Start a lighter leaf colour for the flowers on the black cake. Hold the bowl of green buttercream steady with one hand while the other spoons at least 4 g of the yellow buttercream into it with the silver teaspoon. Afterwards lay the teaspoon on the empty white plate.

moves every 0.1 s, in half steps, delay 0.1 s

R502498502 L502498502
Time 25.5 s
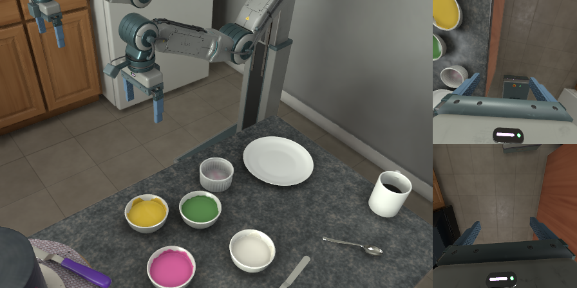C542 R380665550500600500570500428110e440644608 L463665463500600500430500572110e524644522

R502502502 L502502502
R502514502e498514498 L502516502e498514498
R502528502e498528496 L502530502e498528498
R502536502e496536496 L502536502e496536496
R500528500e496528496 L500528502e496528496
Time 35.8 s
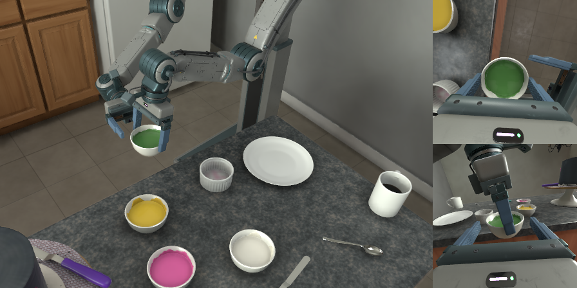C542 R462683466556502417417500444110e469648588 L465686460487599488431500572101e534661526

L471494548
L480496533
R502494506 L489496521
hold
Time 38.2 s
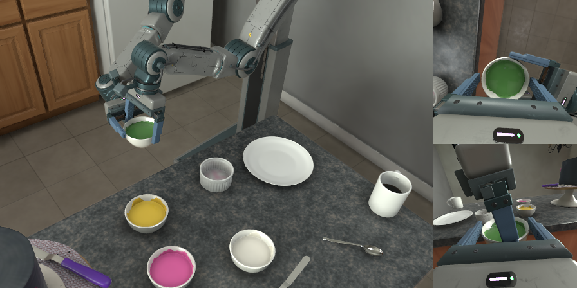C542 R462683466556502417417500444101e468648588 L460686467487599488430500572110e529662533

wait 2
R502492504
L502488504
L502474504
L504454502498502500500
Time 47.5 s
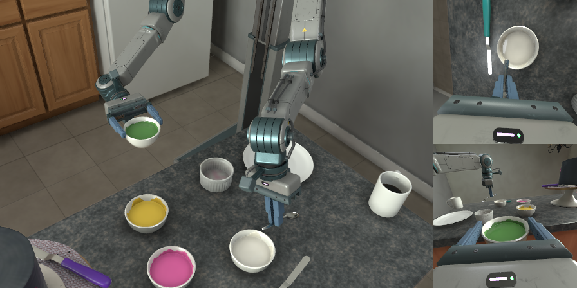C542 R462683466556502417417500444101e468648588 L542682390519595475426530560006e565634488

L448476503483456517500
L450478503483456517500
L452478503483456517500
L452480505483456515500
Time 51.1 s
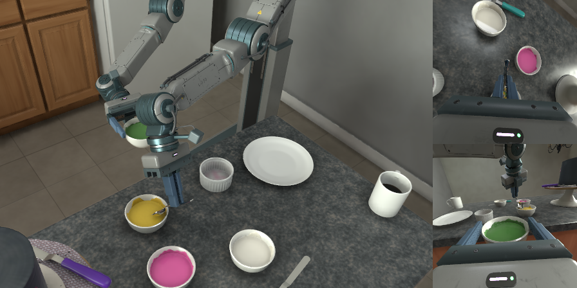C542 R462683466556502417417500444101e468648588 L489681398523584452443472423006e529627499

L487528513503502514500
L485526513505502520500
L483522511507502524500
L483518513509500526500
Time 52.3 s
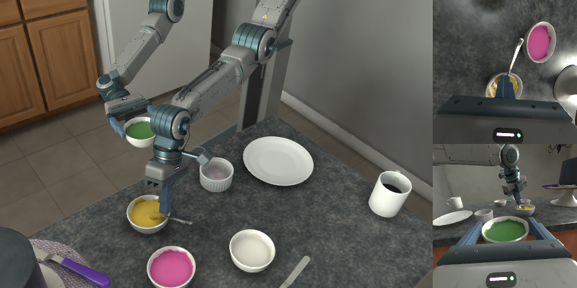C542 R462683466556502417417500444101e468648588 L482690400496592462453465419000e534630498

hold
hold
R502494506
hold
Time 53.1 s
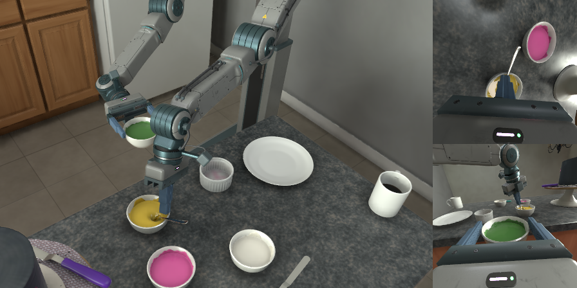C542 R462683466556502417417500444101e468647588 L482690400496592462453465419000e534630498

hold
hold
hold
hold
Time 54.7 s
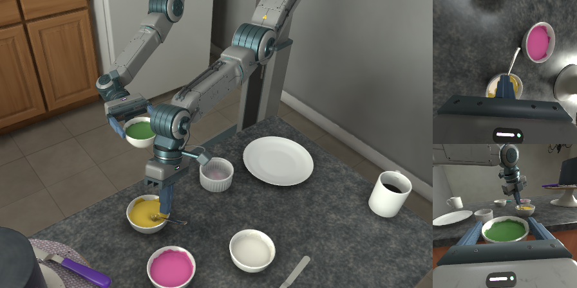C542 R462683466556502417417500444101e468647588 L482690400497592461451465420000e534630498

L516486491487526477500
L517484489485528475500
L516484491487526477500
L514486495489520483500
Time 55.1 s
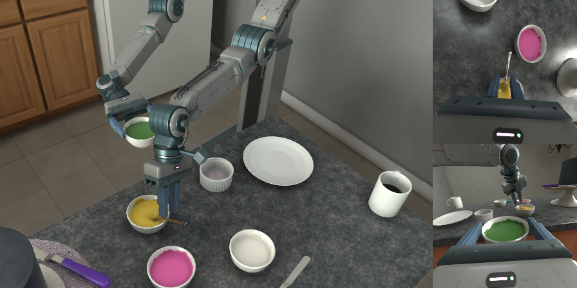C542 R462683466556502417417500444101e468647588 L484689398502589455436466431022e534631499

L508490500
hold
hold
hold
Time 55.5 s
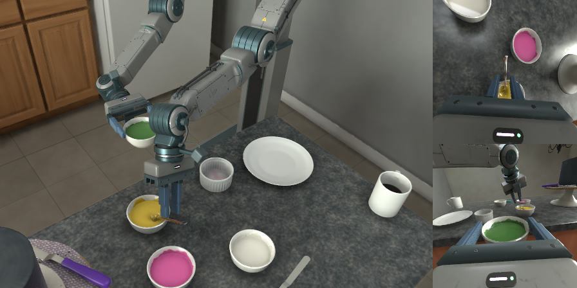C542 R462683466556502417417500444101e468647588 L486688397504587451429468437022e534633499

L502496504
L502500502
L504504498
L506510494
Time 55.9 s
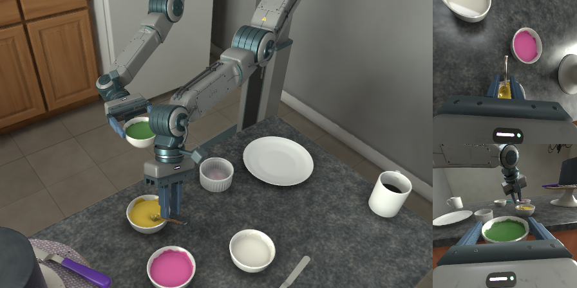C542 R462683466556502417417500444101e468647588 L486689397504587452429468437022e534632499

L506512492
L506514494
L506508498
L506502502
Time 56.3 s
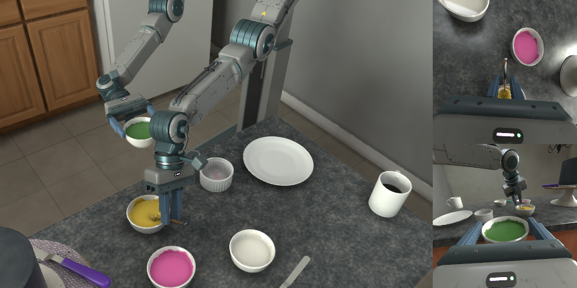C542 R462683466556502417417500444101e468647588 L486692394504587452430468437022e532627497

hold
hold
L504494508
L504494508500500500478
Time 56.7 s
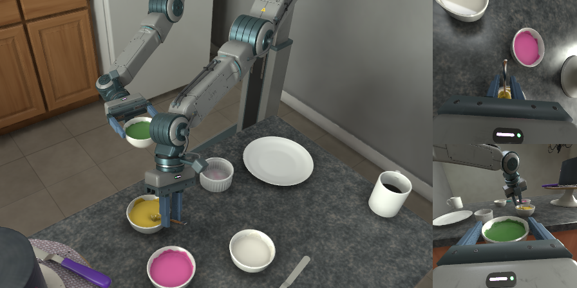C542 R462683466556502417417500444101e468647588 L486692394504587451430468437022e531623496

hold
hold
hold
hold
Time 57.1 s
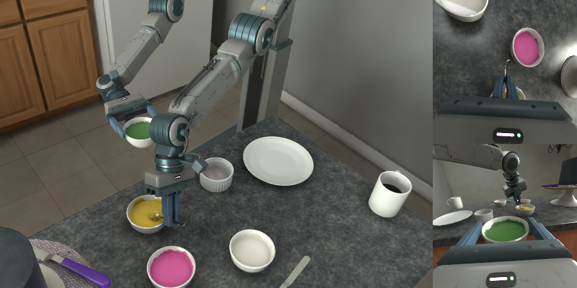C542 R462683466556502417417500444101e468647588 L486692393504587452430468437002e531622495

hold
hold
hold
hold
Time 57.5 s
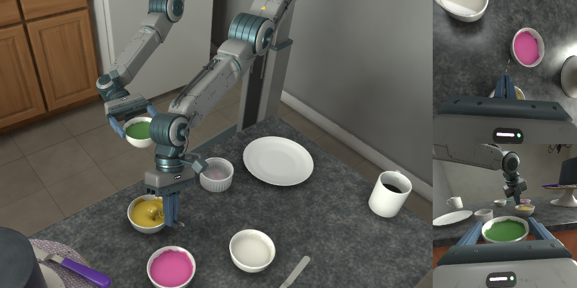C542 R462683466556502417417500444101e468647588 L486692393504587452430468437002e531622495

hold
hold
L502494508496502500500
L502492508490502501500
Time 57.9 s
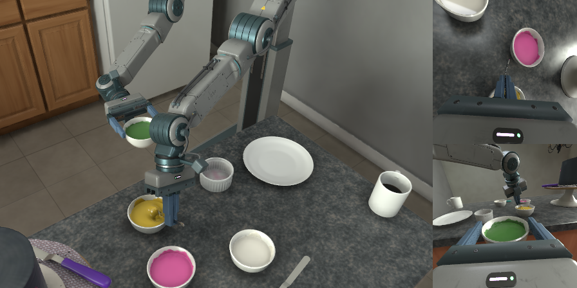C542 R462683466556502417417500444101e468647588 L486692393504587451429468437002e531623496

L500490508482504503500
L498488506474506507500
L494484504466510510500
L490482505463512512500
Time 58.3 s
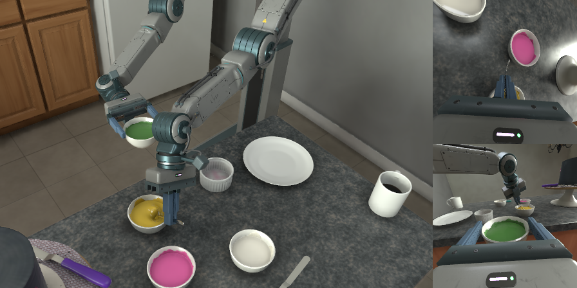C542 R462683466556502417417500444101e468647588 L486692393501582443429461442002e535634500

L486484503461514516500
L484486501461516520500
L484488497463516524500
L486490495467516526500
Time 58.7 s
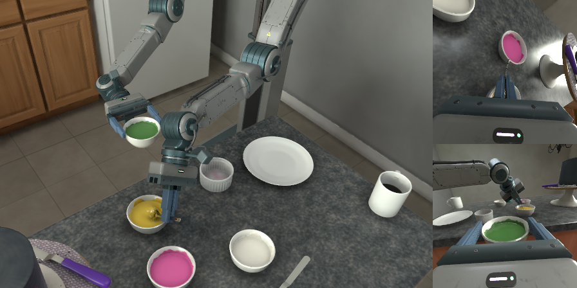C542 R462683466556502417417500444101e468647588 L483690393487566426429441460002e543651508

L490490493474516531500
L494492492480516537500
L498490494488516541500
L500490496492514542500
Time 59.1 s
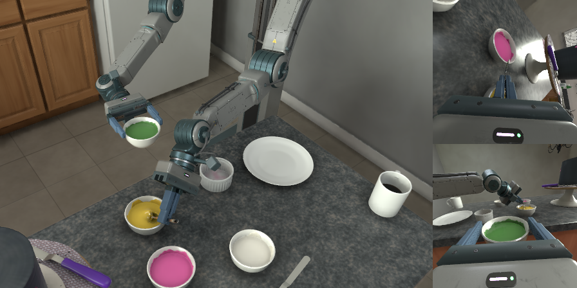C542 R462683466556502417417500444101e468647588 L481689391472553420438426473002e549655510

L504486498498512544500
L506484500502508544500
L508480504508508542500
L510476505512506537500
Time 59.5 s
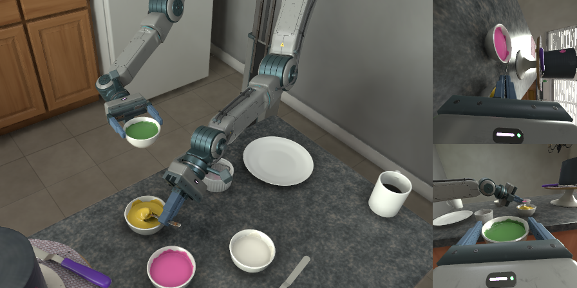C542 R462683466556502417417500444101e468647588 L482688390453543423458412477002e558658509

L509476510516506531500
L509474512517506525500
L505480512515506517500
L503484510511504511500
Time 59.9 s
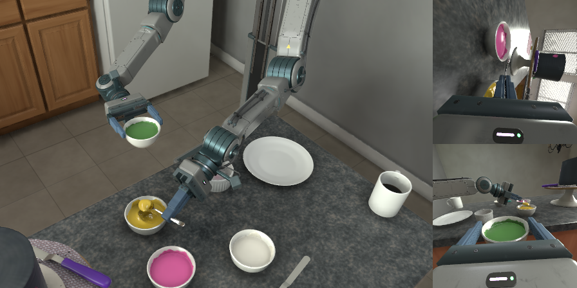C542 R462683466556502417417500444101e468647588 L483685391445541427471409471002e562659508

hold
hold
hold
hold
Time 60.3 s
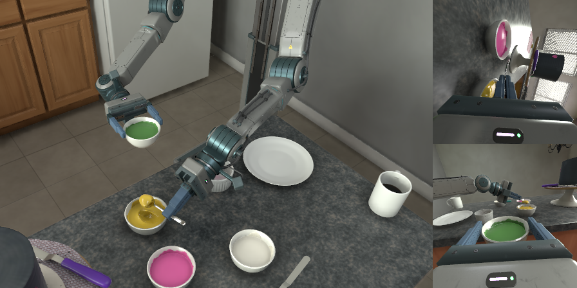C542 R462683466556502417417500444101e468647588 L483684392443542430474409468002e564658508

hold
hold
hold
L500496502
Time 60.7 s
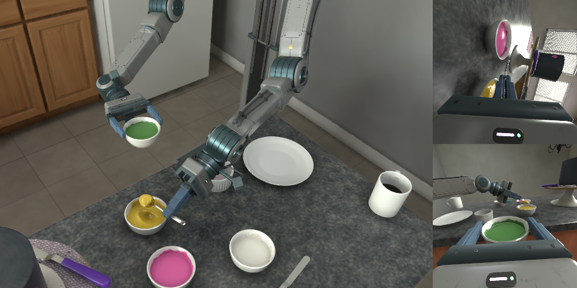C542 R462683466556502417417500444101e468647588 L483684392443542430474409468002e564658508

hold
hold
hold
hold
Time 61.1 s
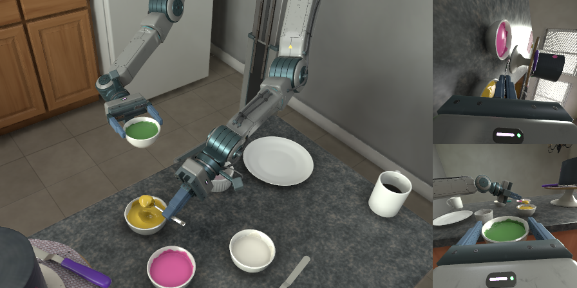C542 R462683466556502417417500444101e468647588 L483684391443542430474409468002e563658508

L499488512498502498500
L497480524496506494500
L490470545491512488500
L483458565489520481500
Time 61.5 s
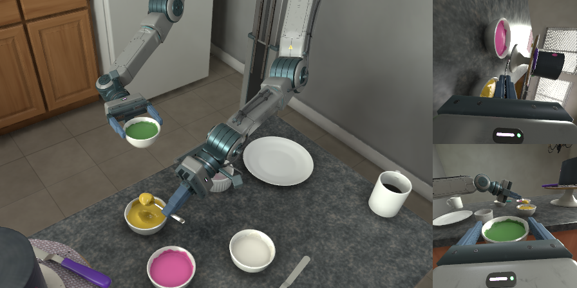C542 R462683466556502417417500444101e468647588 L483683393442542430471409469002e564659508

L477446587485526475500
L471442602482530471500
L468442612482532469500
L466444614482534469500
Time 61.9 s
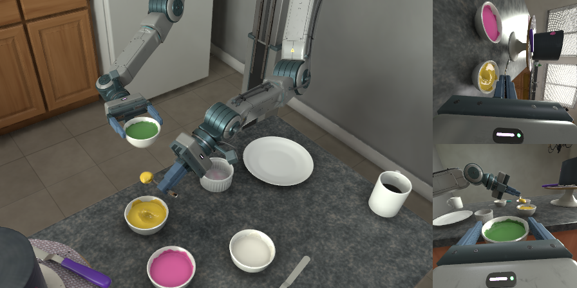C542 R462683466556502417417500444101e468647588 L478674409438545436453413484002e568665514

L466450614482536469500
L466452614482536469500
L468458610482536469500
L468460606480536469500
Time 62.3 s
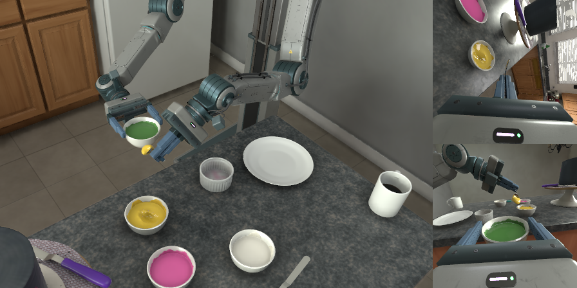C542 R462683466556502417417500444101e468647587 L473668425435550443438421501002e568668519

L469464600482536469500
L471468590482534469500
L470472580482534467500
L468480570484534467500
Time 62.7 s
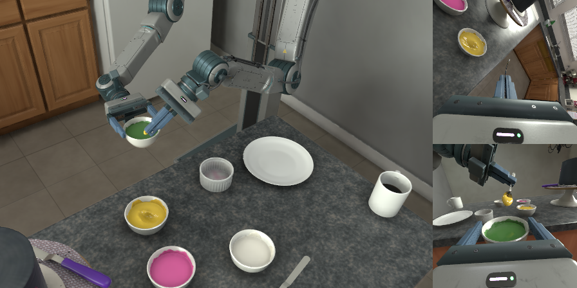C542 R462683466556502417417500444101e468647587 L468663440434556450428434521002e563671524

L463488560484536467500
L461498552486536467500
L458508544486534469500
L460520538486528469500
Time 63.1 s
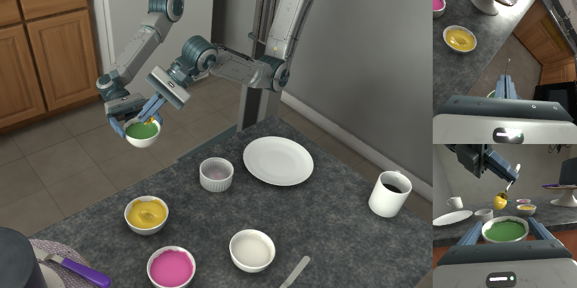C542 R462683466556502417417500444101e468647587 L462661449437565458423452541002e555671527

L468524530483516473500
L477524521479504477500
L491518515473490481500
L501514510469478484500
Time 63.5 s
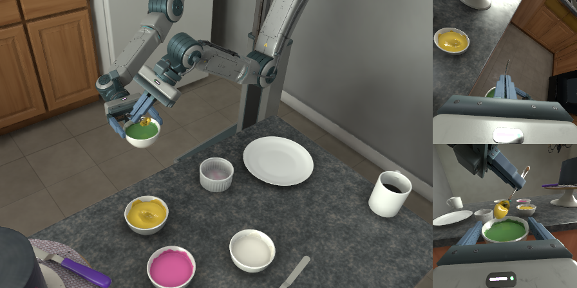C542 R462683466556502417417500444101e468647587 L457666453443570456421468552002e546670532

L506508508467472488500
L506508506467472490500
L504512506475478491500
L502518504484484495500
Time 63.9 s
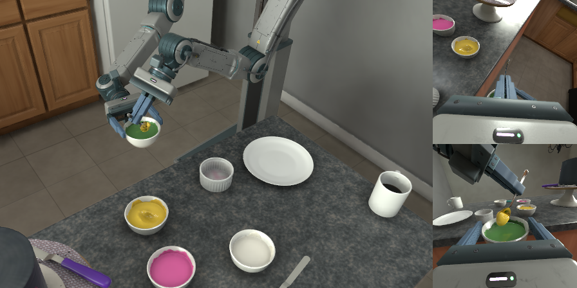C542 R462683466556502417417500444101e468647587 L457668454456564437412483545002e540673543

L500524502
L498528500496496498500
L492524502
L486518509498500500500
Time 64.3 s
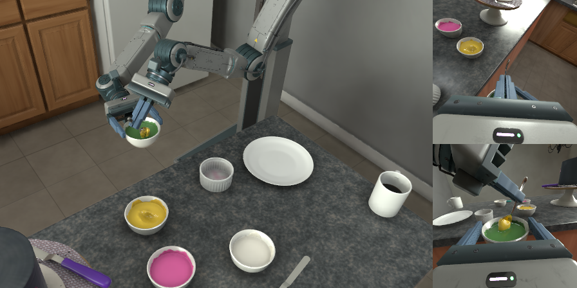C542 R462683466556502417417500444101e468647587 L457673454461562432410487541002e539674549

L481508515
L477502519
L481496515
L490494509
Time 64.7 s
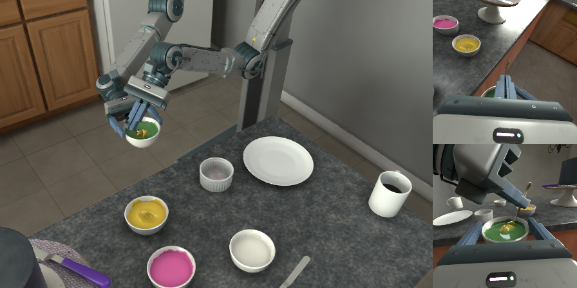C542 R462683466556502417417500444101e468647587 L454675455461561432410487541002e537674551

L506494500
L520492491
L525488487
L527484487
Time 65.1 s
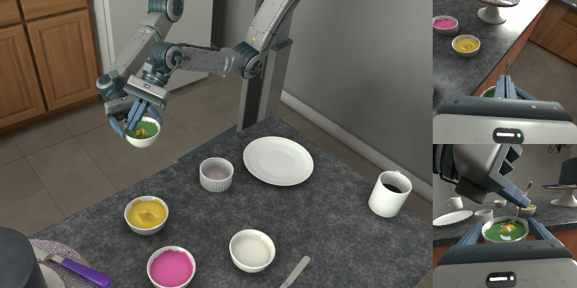C542 R462683466556502417417500444101e468647587 L455674455460561432410487541002e537674551

L524478491
L520472493502502500500
L516466497504504500500
L510462497506506502500
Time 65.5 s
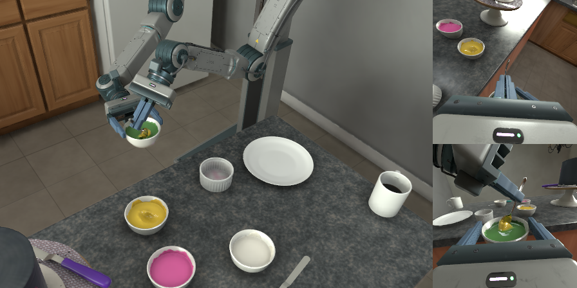C542 R462683466556502417417500444101e468647587 L458671453460562432410487541002e540674548

L506462502508510504500
R502494506 L502462504510512503500
L500468506510510503500
L500474506506508502500
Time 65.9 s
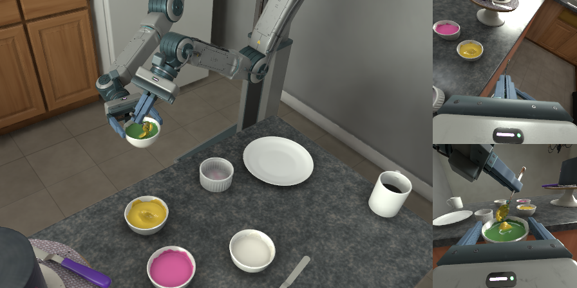C542 R462683466556502417417500444101e468647587 L459666452456564437412483545002e541673543

L498482506504504502500
hold
hold
hold
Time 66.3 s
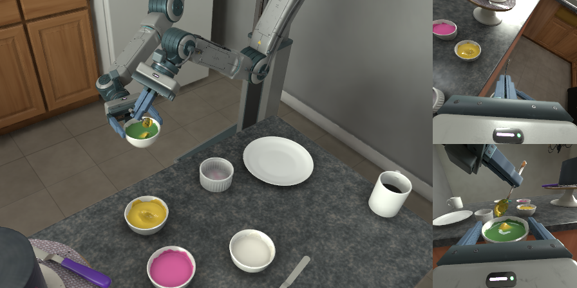C542 R462683466556502417417500444101e468647588 L459664453454565440414481547002e541672541

hold
hold
hold
L502498502
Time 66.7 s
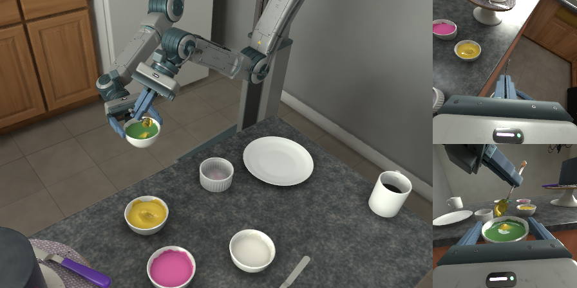C542 R462683466556502417417500444101e468647588 L459664453454565440414481547002e541672541

hold
hold
hold
L498496508496500500500
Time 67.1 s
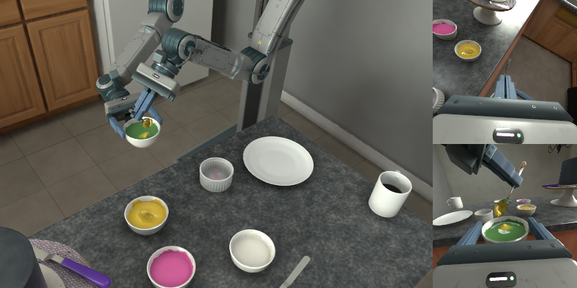C542 R462683466556502417417500444101e468647588 L459664452454565440414481547002e541672541

L497496514492502502500
L491494527486504505500
L488494537480504507500
L487498547473508512500
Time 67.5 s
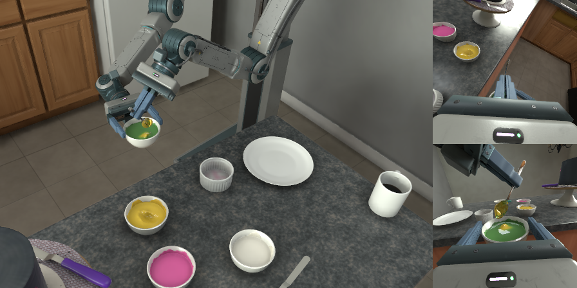C542 R462683466556502417417500444101e468647588 L458664454452562438414482549002e541673543

L489502551469510514500
L495510548469514518500
L500516542471514520500
L504524530477512517500
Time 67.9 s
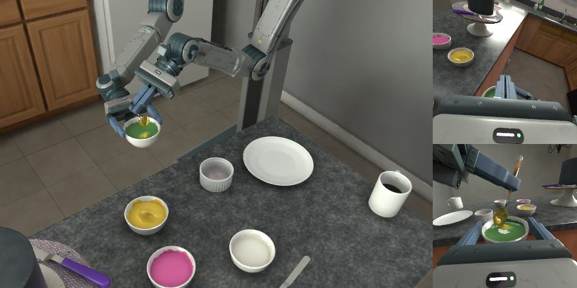C542 R462683466556502417417500444101e468647588 L456665462444547432419485556002e544678555

L503528520483508515500
L501526510489504511500
L496524504
L488514495496502504500
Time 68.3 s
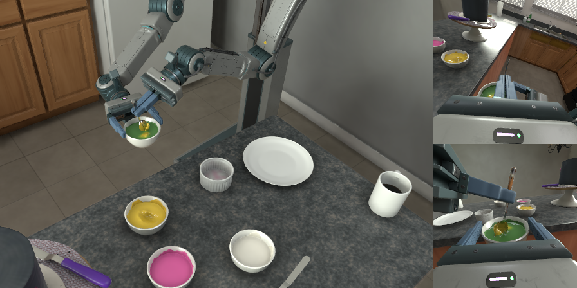C542 R462683466556502417417500444101e468647587 L456670465437536431423484561002e551682562

L481506491
L475498487500500500500
L475490485502500498500
L475484487506500494500
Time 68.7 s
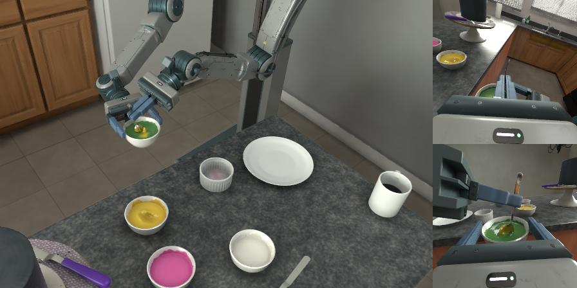C542 R462683466556502417417500444101e468647587 L453671463437535431423484562002e550681561

L479476489509500489500
L485470489515500487500
L491466490519500485500
L499464490523502485500
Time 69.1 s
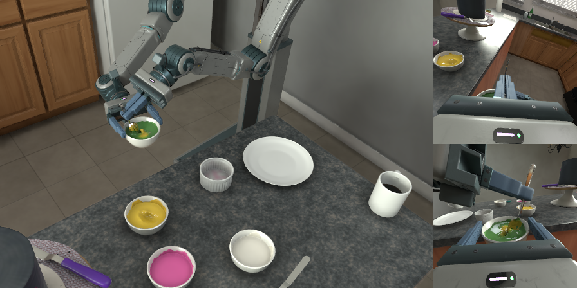C542 R462683466556502417417500444101e468647587 L450668460439542433422484561002e545679557

L504464492523502485500
L504470494519502487500
L504480498514502491500
L502488500
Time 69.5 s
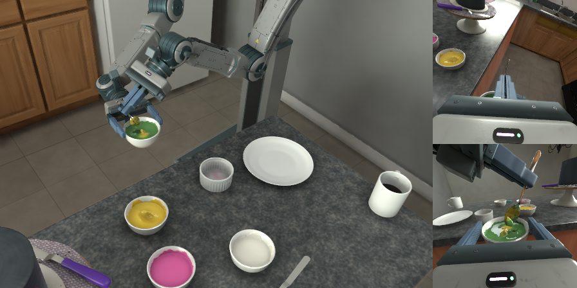C542 R462683466556502417417500444101e468647587 L450663458442555440422483560002e540675549

L502492502504500498500
hold
hold
hold
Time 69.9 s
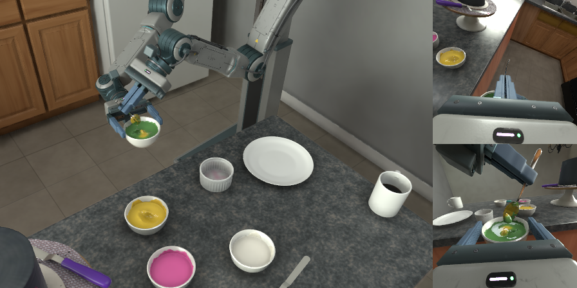C542 R462683466556502417417500444101e468647588 L450663458443557441421483559002e539673546

hold
hold
hold
L510492501502500502500
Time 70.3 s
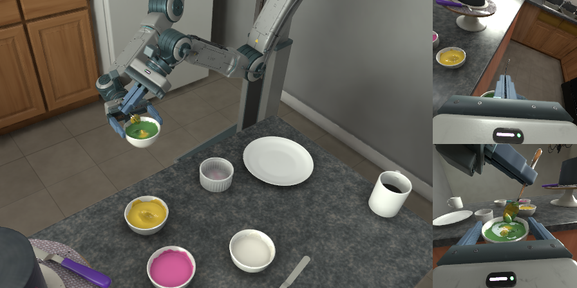C542 R462683466556502417417500444101e468647588 L450663458443557441421483559002e539673546

L524488499506500504500
L550482493516502507500
L575480488525504511500
L601480482533504512500
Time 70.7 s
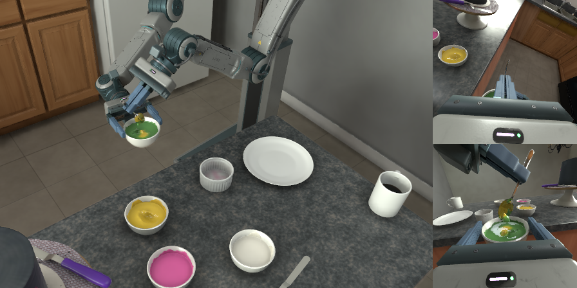C542 R462683466556502417417500444101e468647587 L455661457441559444422477558002e542674544

L617488480537504514500
L625502479541504516500
L629516481541504516500
L629526483541504514500
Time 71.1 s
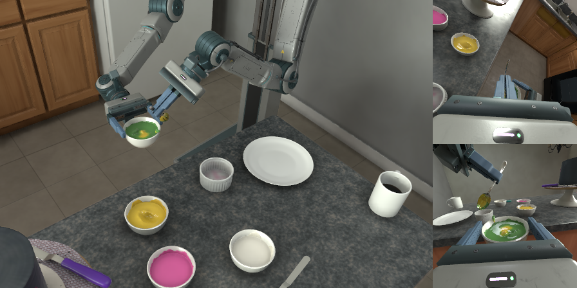C542 R462683466556502417417500444101e468647588 L473661453435564458426459553002e563674529

L627534485541504512500
L625540487543504512500
L625546487543504510500
L628548489540506508500
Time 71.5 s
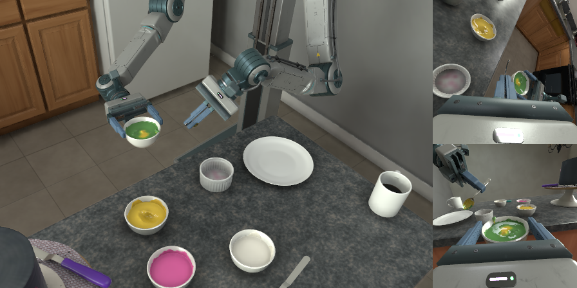C542 R462683466556502417417500444101e468647588 L494667451430567475431443543002e593668518

L630548491540506506500
L632548493538508502500
L632546493536510500500
L632544497534514498500
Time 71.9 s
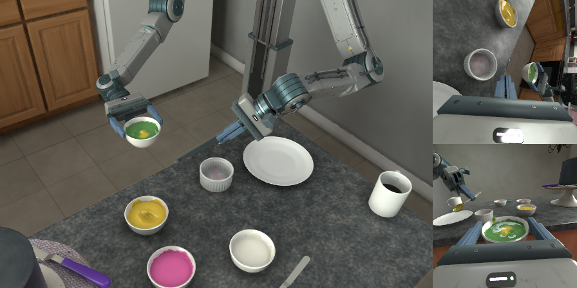C542 R462683466556502417417500444101e468647588 L515676449427568493434432532002e619655513

L632544499532516496500
L630546501530516498500
L626548505528516498500
L610552506524512501500
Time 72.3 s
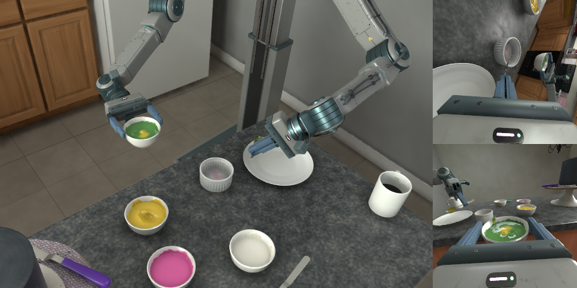C542 R462683466556502417417500444101e468647588 L537684448428568512435428524002e634643512

L591554507518510501500
L560556507512508501500
L534550506
L514540505
